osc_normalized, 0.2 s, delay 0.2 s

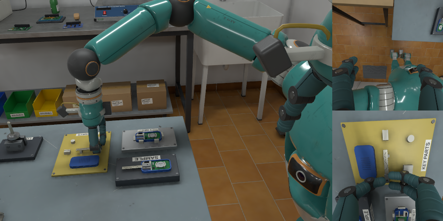R 598 -202 20, 0 0 -100, 2 -100 0, 4, tips 0 -12 129, 12 9 131, -12 9 131. L 301 219 310, 0 0 -100, 0 -100 0, 126, tips 0 75 145, 12 -74 147, -12 -74 147. Base. Camera 467 421 507, -7 -85 -53, -100 9 -2

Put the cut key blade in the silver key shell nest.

[-0.111, -0.039, 0.041, 0.000, 0.000, 0.000, 1.00, 0.000, 0.000, 0.000, 0.000, 0.000, 0.000, 0.000, 0.000, 0.000, 0.000, 0.000, 0.000, 0.000, 0.000, 0.000, -1.00, 0.000, 0.000, 0.000, 0.000, 0.000, 0.000, 0.000, 0.000, 0.000, 0.000, 0.000, 0.000]
